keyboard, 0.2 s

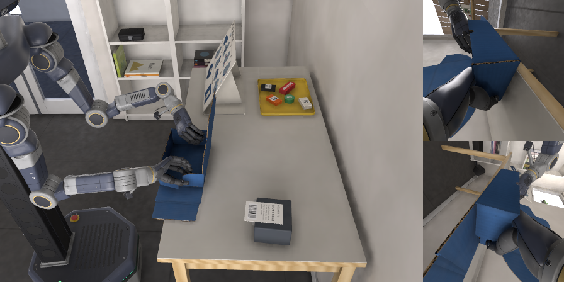R -132 930 892, 87 50 -3, 5 -3 100, 23, tips 15 26 124, 21 64 125, 4 65 125, -13 65 122, -28 67 109. L -96 940 1116, 73 68 -9, 10 2 100, 8, tips 13 -37 124, 21 -60 125, 4 -60 125, -13 -60 122, -28 -59 110. Base. Camera 1768, -3 65 76, 100 5 0

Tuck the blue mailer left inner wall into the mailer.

R> x1 L> f1 z3 thumb -1 6 1 index 0 -3 0 middle 0 -3 0 ring 0 -3 0 little 0 -3 0
